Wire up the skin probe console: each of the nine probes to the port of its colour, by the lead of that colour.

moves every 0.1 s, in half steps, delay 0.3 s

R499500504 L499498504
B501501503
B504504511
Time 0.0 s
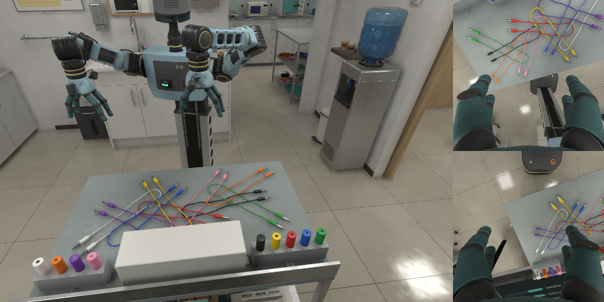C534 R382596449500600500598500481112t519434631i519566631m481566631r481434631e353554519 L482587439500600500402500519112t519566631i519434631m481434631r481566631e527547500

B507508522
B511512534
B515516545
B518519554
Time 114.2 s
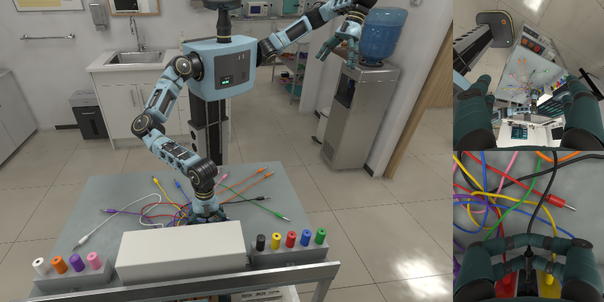C534 R486668386502600495599499516000t519495607i519505606m481511607r481489607e433609444 L605562491467591477558500418112t519566631i519434631m481434631r481566631e607535576

R500498500m500478477
hold
hold
hold
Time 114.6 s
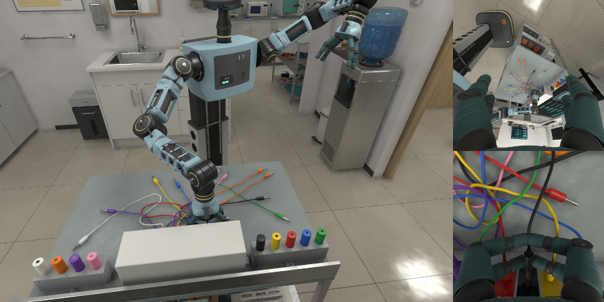C534 R487668383501600495599499516000t519495607i519505606m481511607r481489607e434609443 L605562491467591477558500418112t519566631i519434631m481434631r481566631e607535576

hold
R501498504
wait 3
R501496494
R502496486
R503496479500502500500
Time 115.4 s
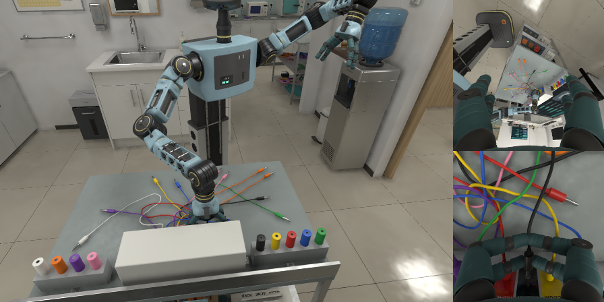C534 R487668384501600495599499516000t519495607i519505606m481511607r481489607e434609443 L605562491467591477558500418112t519566631i519434631m481434631r481566631e607535576

R505498475
R504498473
R504498471
R504498471
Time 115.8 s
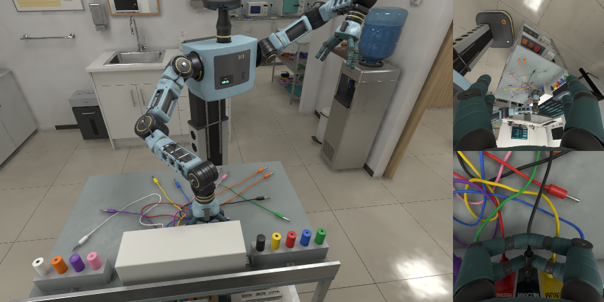C534 R487667382501600495599499515000t519495607i519505606m481511607r481489607e436609442 L605562492467591476558500418112t519566631i519434631m481434631r481566631e607535576

R504498469
hold
Rm500479478
hold
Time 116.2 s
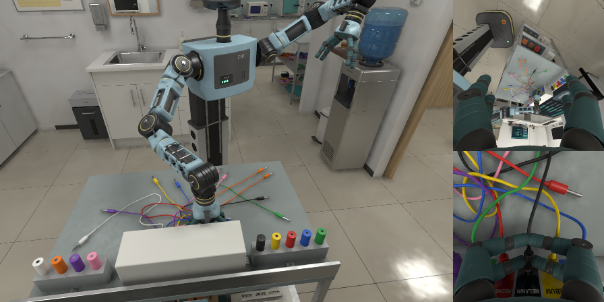C534 R487667379501600495599500515000t519495607i519505606m481510607r481489607e440608441 L605562493467591476558500418112t519566631i519434631m481434631r481566631e607535575

hold
R501500496t500512489i500482481m500480481r500521480
R500500500t500503495i500492492m500489491r500512490
Rt500491501i500507501m500502500r500499500
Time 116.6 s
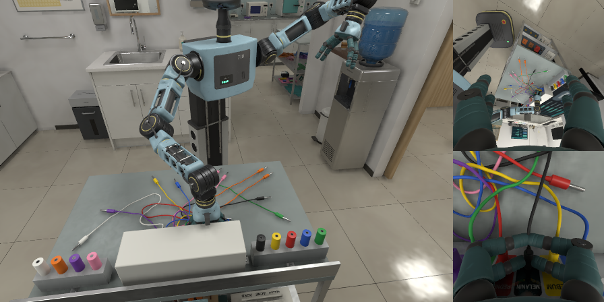C534 R488667377501600494599500515000t519495607i519505606m481510607r481489607e441608441 L605562492467591476558500418112t519566631i519434631m481434631r481566631e607535575

R500500500502502500500t500487503i500513503m500507503r500493502
Rt500487503i500515503m500508503r500493502
R500498502502500500500i500513502m500509503r500493502
R499484506500494502500t500497501i500505501m500508503
